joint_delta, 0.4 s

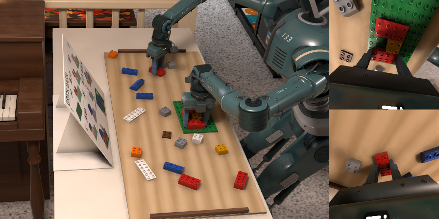R joints 98 32 -115 80 -80 71 -99, 536 -193 28, 1 0 -100, 59 81 0, 30. L joints 86 44 -97 114 84 -82 -11, 404 158 33, 0 0 -100, -99 -16 0, 62. Torso joints 345. Base. Camera 653 1668 1189, -7 -80 -59, -100 2 9

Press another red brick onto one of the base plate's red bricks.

R501500500501500501500470 L501501502500507495499512 B500500500
